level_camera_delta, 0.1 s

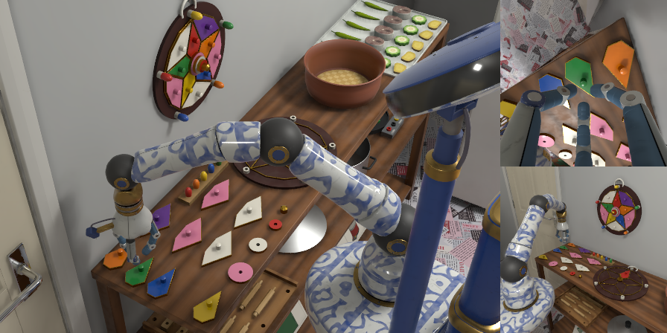R -256 1269 1084, 1 100 -1, 3 1 100, 22, tips 0 -19 147, 16 10 146, -16 9 147. Base. Camera 2179, 0 68 73, 100 0 0

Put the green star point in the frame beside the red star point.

R500506501500500500501t500500500i500500500m500500500 B500500500
